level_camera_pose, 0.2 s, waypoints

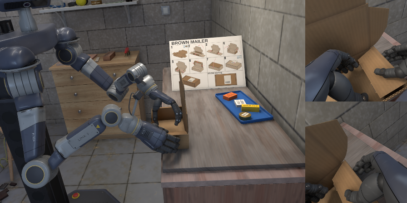R 23 498 782, 56 57 61, 62 20 -76, 45, tips 18 17 125, 21 77 125, 4 78 125, -12 92 122, -27 75 109. L 12 484 863, -3 90 -42, -99 2 13, 62, tips 15 -8 124, 21 -86 126, 4 -85 126, -13 -86 122, -28 -88 109. Base. Camera 1390, -4 41 91, 100 9 0
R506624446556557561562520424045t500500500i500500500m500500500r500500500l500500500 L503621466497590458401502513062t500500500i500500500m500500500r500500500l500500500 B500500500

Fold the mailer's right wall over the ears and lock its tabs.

R506625446557557559561519423029t498505500i500495500m500499500l500499500 L505623462497590458401502513062t500499500r501500500l500501500
